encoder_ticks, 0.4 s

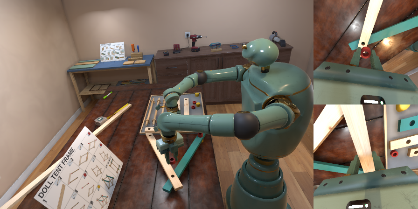R joints 99 -2 -91 58 -123 109 25, 543 37 111, 0 0 -100, 0 -100 0, 37. L joints 126 46 -127 83 -96 94 -60, 539 340 152, 0 -1 -100, -87 -50 1, 28. Torso joints 339. Base. Camera 450 1037 825, 15 -87 -48, -99 -11 -12
3170,2020,1012,2703,646,3291,2328,37,3480,2573,606,2989,957,3116,1364,28,339,0,0,2048

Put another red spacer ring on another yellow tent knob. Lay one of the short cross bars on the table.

3172,2021,1012,2704,647,3295,2327,1,3472,2582,620,2966,937,3137,1333,1,339,0,0,2048
